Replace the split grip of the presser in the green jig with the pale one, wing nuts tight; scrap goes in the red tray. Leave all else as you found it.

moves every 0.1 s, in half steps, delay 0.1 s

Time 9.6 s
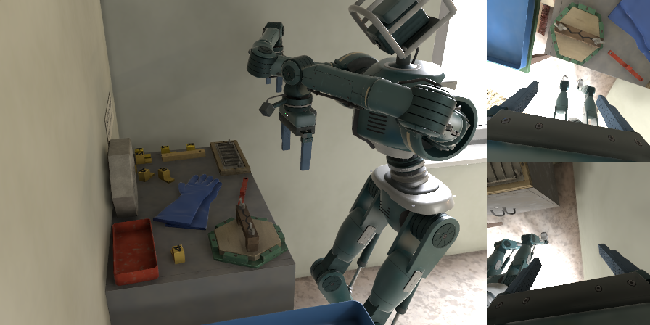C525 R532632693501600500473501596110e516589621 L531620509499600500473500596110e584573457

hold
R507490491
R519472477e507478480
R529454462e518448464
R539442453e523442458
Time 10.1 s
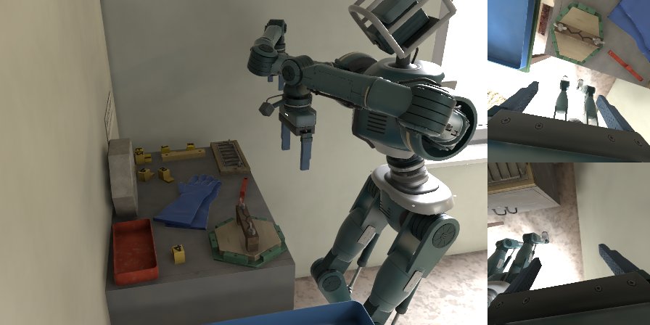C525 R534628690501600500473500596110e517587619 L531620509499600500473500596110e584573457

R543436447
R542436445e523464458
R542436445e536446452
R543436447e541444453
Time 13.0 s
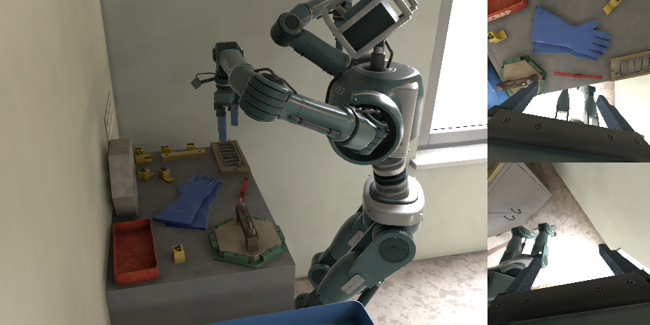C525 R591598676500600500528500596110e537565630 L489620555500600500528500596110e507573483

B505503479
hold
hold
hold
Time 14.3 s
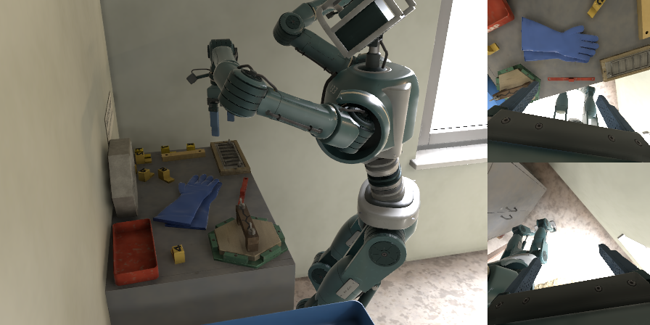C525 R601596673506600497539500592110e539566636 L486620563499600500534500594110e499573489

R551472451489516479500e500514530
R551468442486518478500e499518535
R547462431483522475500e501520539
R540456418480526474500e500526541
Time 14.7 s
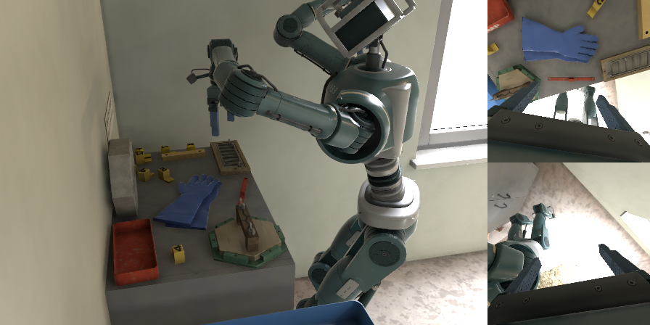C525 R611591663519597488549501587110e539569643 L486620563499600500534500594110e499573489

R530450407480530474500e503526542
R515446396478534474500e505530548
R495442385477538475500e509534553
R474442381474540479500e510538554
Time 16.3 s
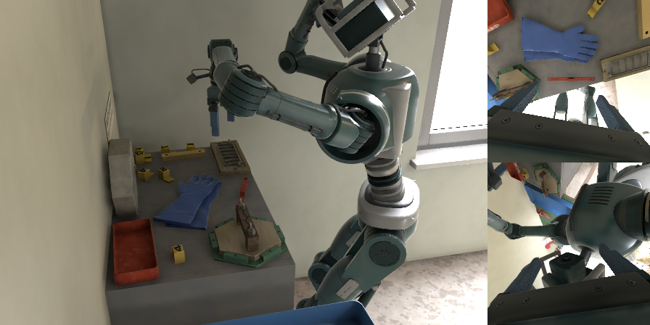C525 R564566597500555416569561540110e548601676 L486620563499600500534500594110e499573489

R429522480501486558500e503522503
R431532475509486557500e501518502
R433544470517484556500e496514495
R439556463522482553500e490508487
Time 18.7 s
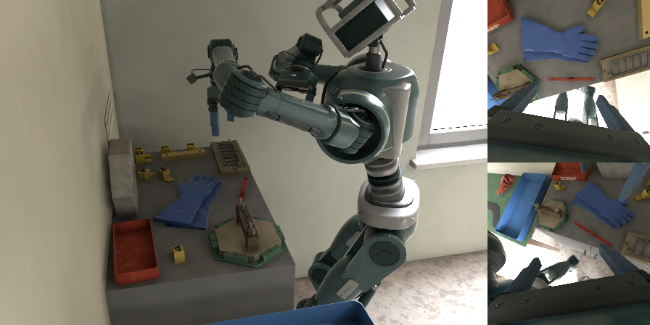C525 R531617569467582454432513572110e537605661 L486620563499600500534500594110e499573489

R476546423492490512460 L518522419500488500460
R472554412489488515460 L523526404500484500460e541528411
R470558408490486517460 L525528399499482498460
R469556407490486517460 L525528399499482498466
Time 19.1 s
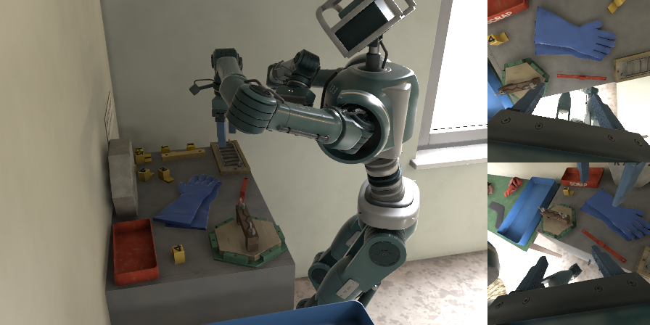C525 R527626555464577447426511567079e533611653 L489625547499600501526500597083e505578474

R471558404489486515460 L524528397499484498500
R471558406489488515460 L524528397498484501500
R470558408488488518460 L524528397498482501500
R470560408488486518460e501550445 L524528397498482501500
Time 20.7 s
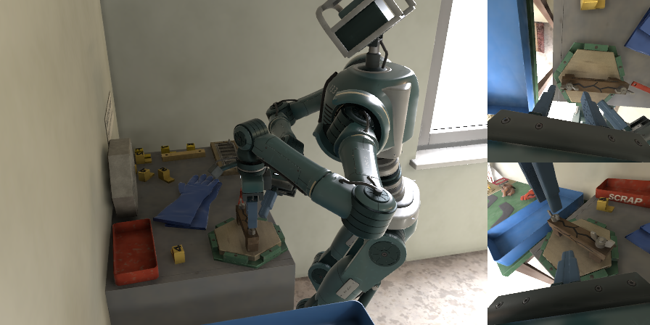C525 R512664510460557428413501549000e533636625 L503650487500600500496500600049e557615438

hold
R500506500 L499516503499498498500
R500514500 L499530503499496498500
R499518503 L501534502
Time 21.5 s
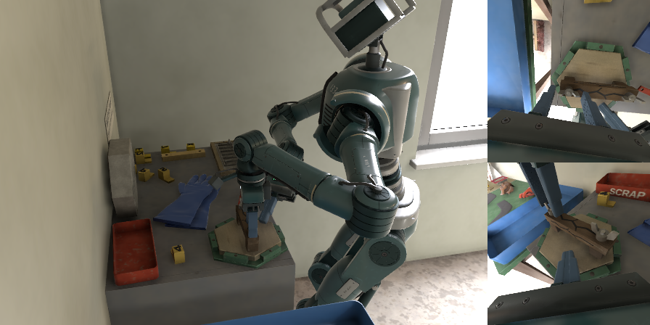C525 R512669510460557428413500549000e534639626 L503657487500600500494500600049e558615438

R500514500
hold
R501508502
hold
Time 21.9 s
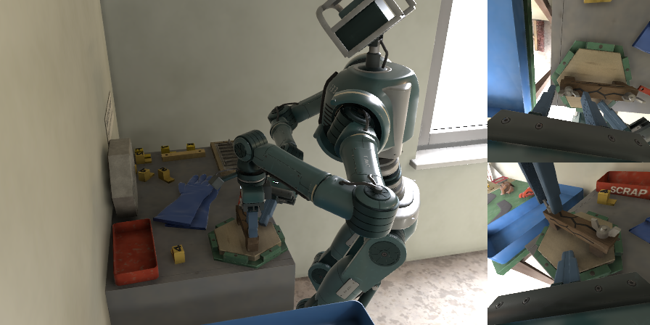C525 R512671510460557428413501549000e535640626 L503657487500600500494500600049e558615438

hold
L498500501500500500460
L498500501500500500460
L500500500500500500460
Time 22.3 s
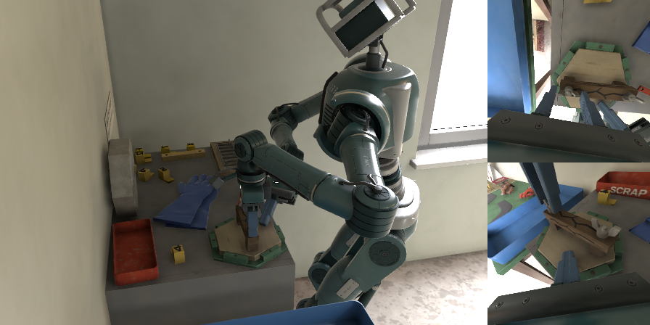C525 R512671510460556428413501548000e535640626 L503657487500600500494501600040e558615438

L500500500500500500490
L500500500500492500490
R499510503 L500500500500454500490
R498512501 L500500500500420500490e500504500
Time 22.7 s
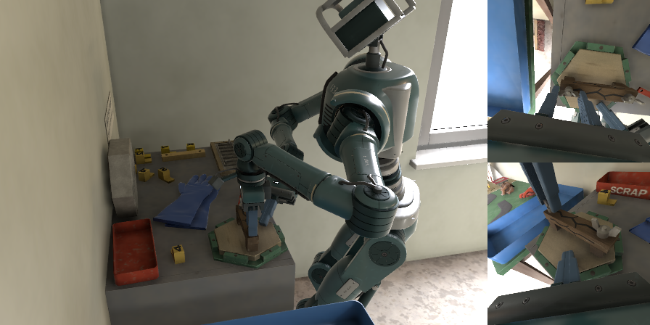C525 R512671510460556427413501548000e535640626 L503657487500600499488501599037e558615438

R498514501 L500500500500436500500
R499514503504502498500
hold
hold
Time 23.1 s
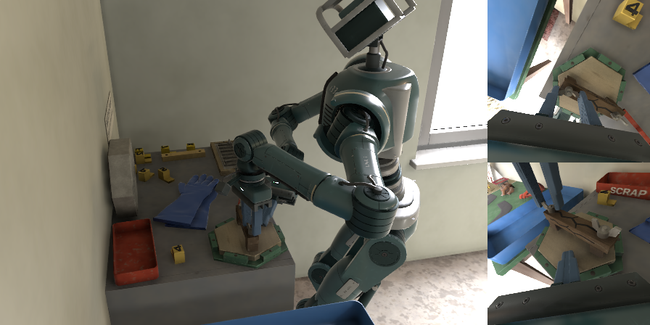C525 R512671510460556427413500549000e535641626 L503657487500600500454500589037e558615438

hold
L500500500500500500510
hold
hold
hold
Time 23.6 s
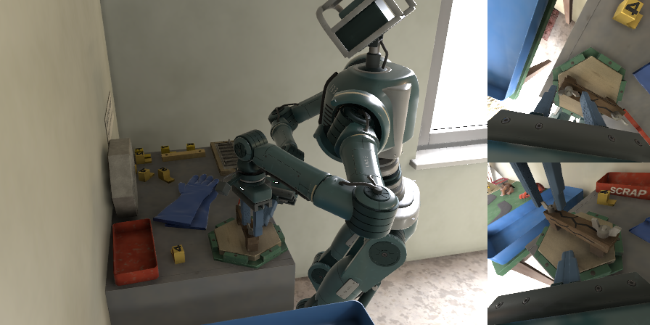C525 R512671510460556427413500549000e535641626 L503657487500600500454500589047e558615438

L506500504500496500500
L521500513500488500500
L530500509500484500500
L527500493500482500500
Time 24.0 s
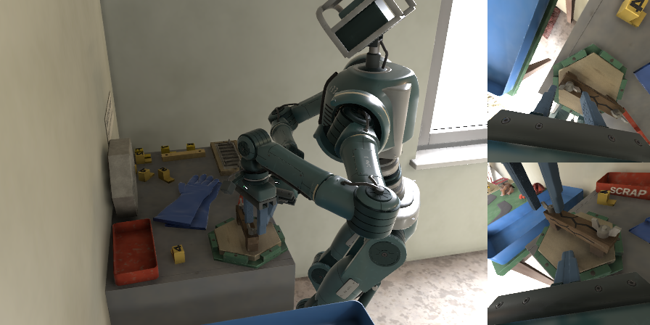C525 R512671510460556427413500549000e535641626 L506657489500600500449500586047e559615438

L504500479500492500500e523498499
L465500473502514499500e491486499
L447500468502530499500
L451502455500536500500
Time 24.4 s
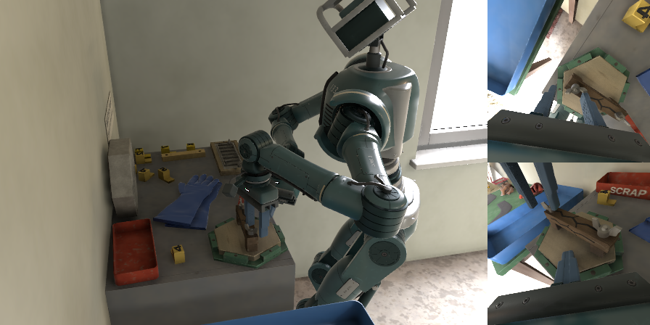C525 R512671510460556427413500549000e535641626 L504657485501600500451500587047e562615438

L477500451499536503500
L508500458499536503500
L536500476500534500500
L549500499499534498500e548502501
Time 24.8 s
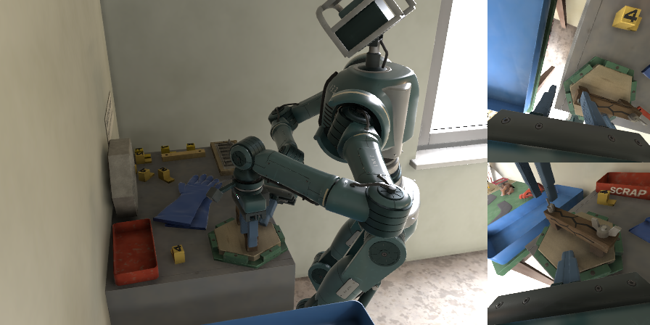C525 R512671510460556427413501549000e535641626 L502657476500600500475500597047e564615438

L541500520499534498500e530490498
L524500536500536500500e502490499
L493500540500536500500
L462500538500536500500
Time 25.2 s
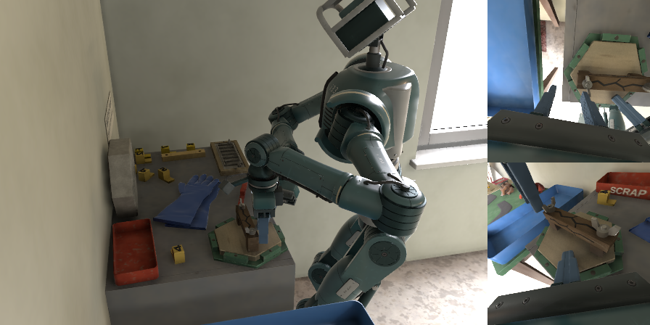C525 R512671510460556428413500549000e535641626 L509656481500600500501500600047e570614438

L441502525501536497500
L432502504502534499500
L443500483500534500500
L468500466500534500500
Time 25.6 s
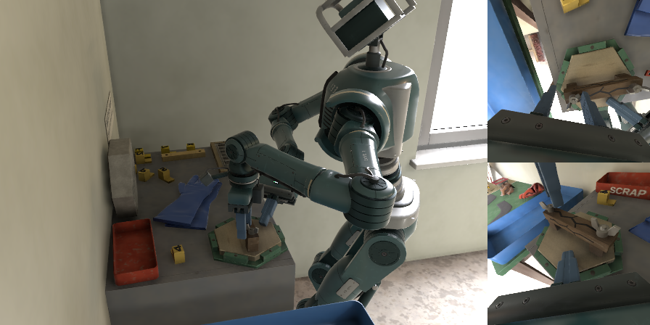C525 R512671510460556427413500549000e535640626 L497656484500600500527500596047e556610438

L498500460501526502500e529510497
L529500460501512502500e557518496
L549500473e561522500
L554500495
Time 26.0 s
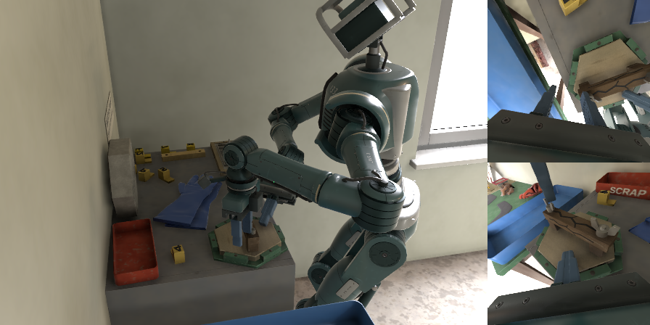C525 R512671510460556427413500549000e535641626 L499656476500600500541500591047e560612438

L541500520
L519500540
L491500545
L465502541
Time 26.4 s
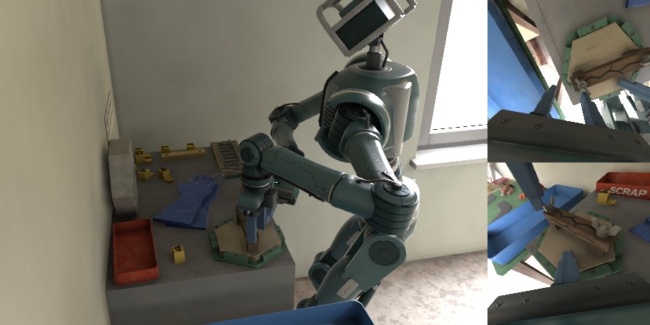C525 R512671510460556427413500549000e535640626 L506656481500600500541500591047e566613438

L448502522
L444500500
L459500476500500500500
L483500459e511512500
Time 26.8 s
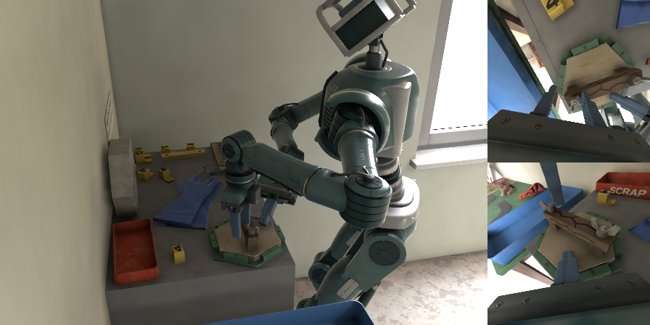C525 R512671510460556427413500549000e536640626 L496656484500600500541500591047e554610438

L511500454e540518496
L538500460
L552500478
L553500502
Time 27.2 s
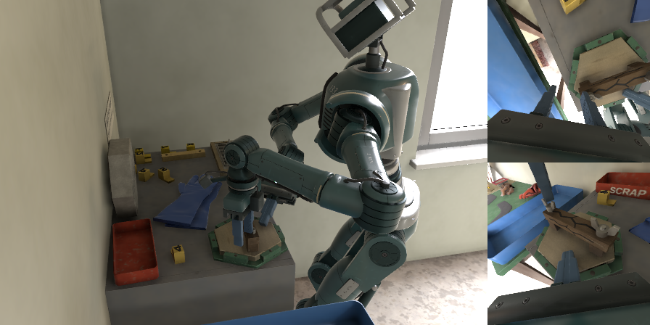C525 R512671510460556427413501549000e535641626 L500656476500600500541500591047e561612438

L536500524
L513500542
L484502546
L459502537
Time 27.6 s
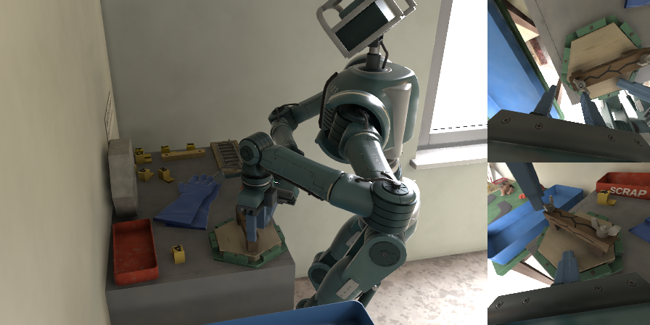C525 R512671510460556428413500549000e535641626 L505656482500600500541500591047e566612437

L445502519
L446500495
L464500472e488506503
L490500456
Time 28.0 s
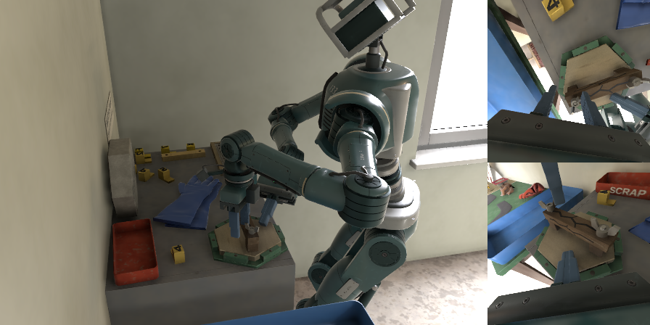C525 R512671510460556427413500549000e535641626 L495656484500600500541500591047e554609438

L517500454
L543500463
L551500483
L551500507
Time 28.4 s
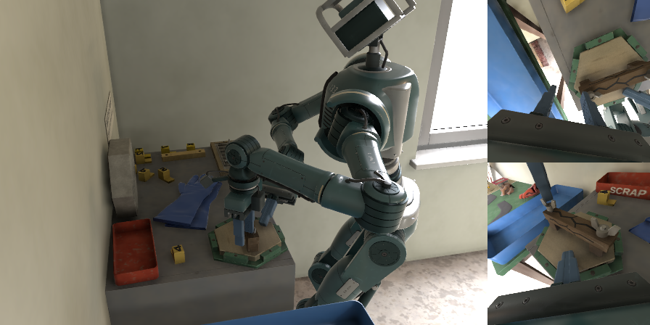C525 R512671510460556427413501549000e535641626 L500656476500600500541500591047e562612438

L532500530
L505500543
L494502544500502500500
L503502533502506499500
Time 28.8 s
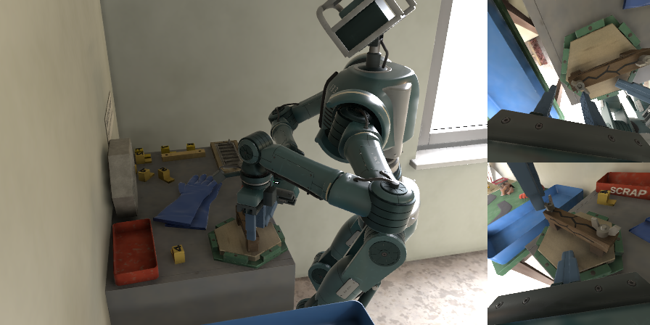C525 R512671510460556427413500549000e535641626 L505656482500600500541501591047e565612438

L503502523502508499500
L486502514500506500500e473504503
L477502507500504500500e474500500
Le486498502
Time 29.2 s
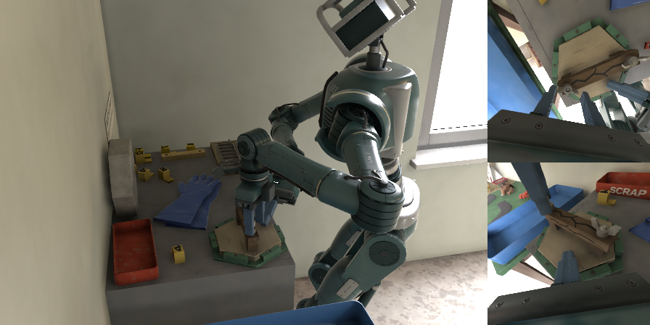C525 R512671510460556428413500549000e535640626 L504656487500600500545500589047e560612438

hold
hold
hold
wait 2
L500500500500492500500
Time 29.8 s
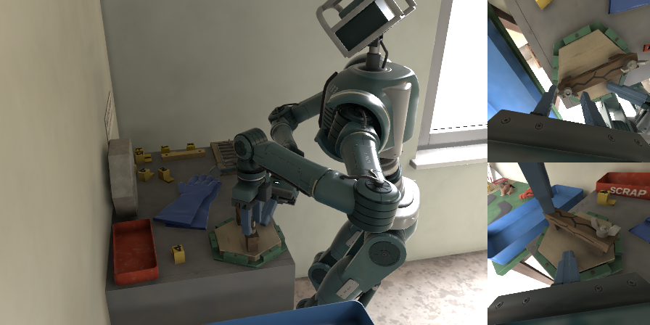C525 R512671510460556427413500549000e535641626 L503656487500600500546500589047e558612438

L499502498500484500500
L499502498500480500500
L499502498500482500500
hold
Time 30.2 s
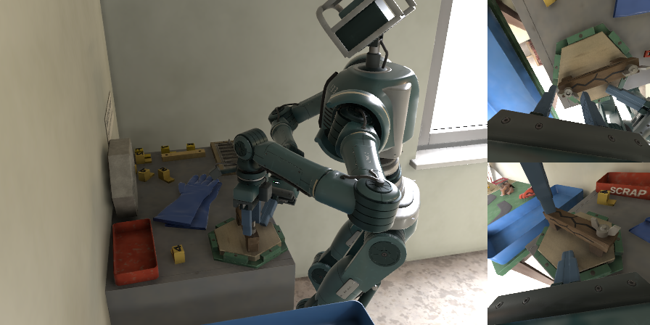C525 R512671510460556427413500549000e535641626 L503656487500600500537500593047e559611438

hold
hold
L499500498500500500460
L499500498500500500460
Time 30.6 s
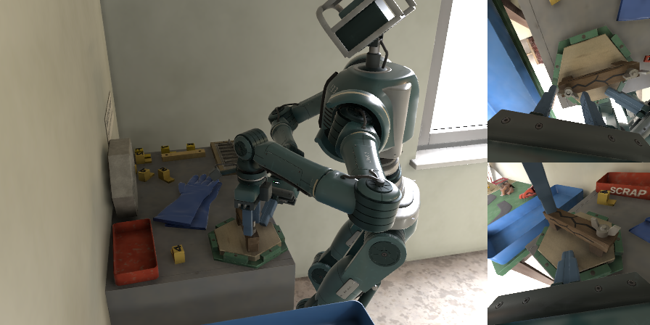C525 R512671510460556427413500549000e535641626 L503656487500600500533500594047e559611438

L500500500500500500460
L500502500500500500490
L500502500500480500490
L500500500500442500490
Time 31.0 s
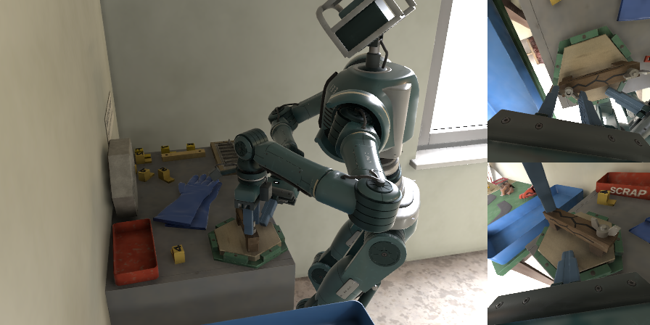C525 R512671510460556427413500549000e535641626 L503656487500600500532500595038e559611438

L500500500500414500500e500504500
L500500500500406500500
L500500500500404500500
L500500500500404500500
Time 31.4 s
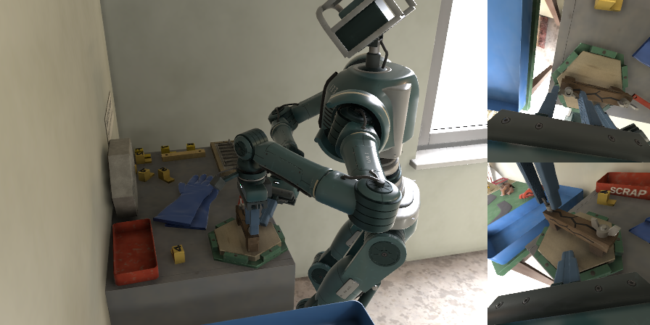C525 R512671510460556427413500549000e535641626 L503656487500600500471500596038e559612438

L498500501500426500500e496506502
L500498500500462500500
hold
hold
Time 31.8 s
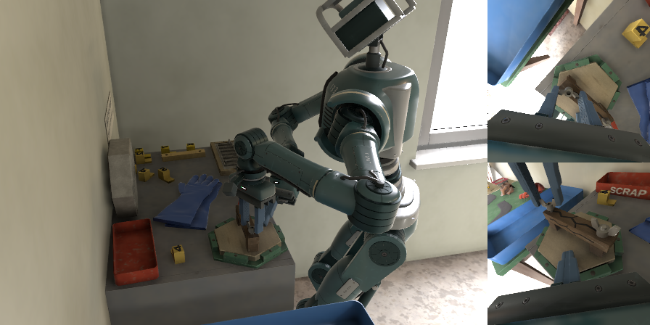C525 R512671510460556427413500549000e535640626 L503656487500600500434500575038e559612438

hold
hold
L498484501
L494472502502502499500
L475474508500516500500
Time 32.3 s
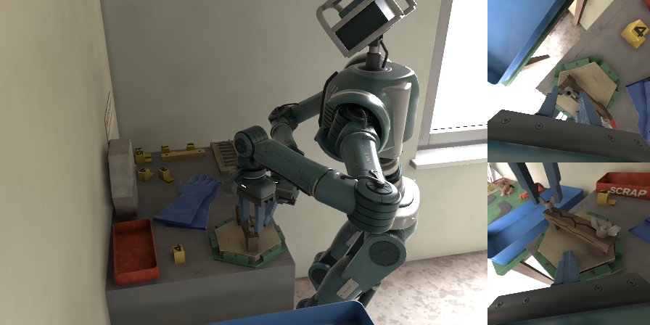C525 R512671510460556427413500549000e535641626 L503653487500600500434500575038e558612438

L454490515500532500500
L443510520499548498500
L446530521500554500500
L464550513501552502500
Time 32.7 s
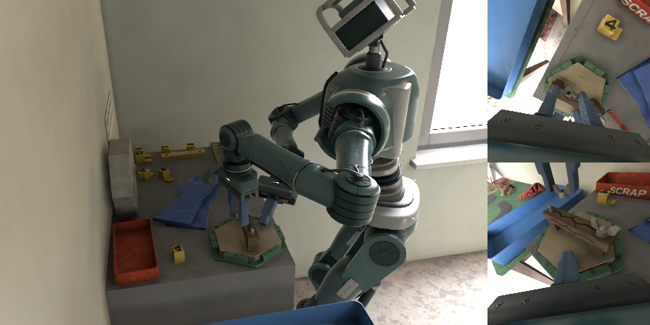C525 R512671510460556428413500549000e535641626 L494653491501600500456500590038e549609439

L486564504500544500490
L499562498500526500490
L500550500501508502490
L500534500
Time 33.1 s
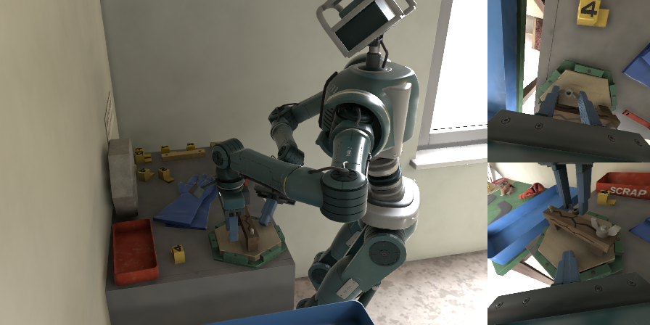C525 R512671510460556427413500549000e535641626 L491665492500600500481500598038e545607440

L500522500
L499512498
hold
hold
L499502498
